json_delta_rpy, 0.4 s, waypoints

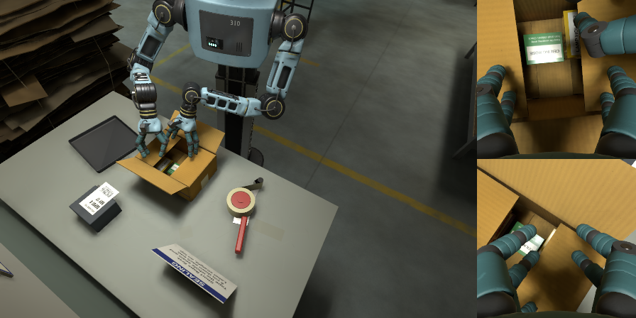R 486 -180 148, 51 18 -84, 30 -95 -2, 44, tips 19 -30 131, 19 30 131, -19 27 131, -19 -30 131. L 407 -102 129, 37 -16 -92, -38 -92 0, 112, tips 19 66 131, 19 -66 131, -19 -62 133, -19 66 131. Base. Camera 1009 254 914, -60 -12 -79, -25 97 4

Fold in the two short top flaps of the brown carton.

{"right": {"position": {"x": 75.0, "y": -35.0, "z": 74.9}, "rotation": {"roll": 8.6, "pitch": 15.1, "yaw": -2.8}, "thumb": {"thumb_x": 0.0, "thumb_y": -0.2, "thumb_z": 0.6}, "index": {"index_x": 0.0, "index_y": -0.1, "index_z": 0.1}, "middle": {"middle_x": 0.0, "middle_y": 2.8, "middle_z": 0.0}, "ring": {"ring_x": 0.0, "ring_y": 0.3, "ring_z": 0.0}}, "left": {"position": {"x": 0.2, "y": 0.0, "z": -2.4}, "rotation": {"roll": -0.2, "pitch": 0.1, "yaw": 0.0}, "index": {"index_x": 0.0, "index_y": 0.1, "index_z": 0.0}, "middle": {"middle_x": 0.0, "middle_y": 2.3, "middle_z": 1.1}, "ring": {"ring_x": 0.0, "ring_y": 0.3, "ring_z": -0.1}}, "base": {"forward": 0.0, "left": 0.1, "turn_left": 0.0}}
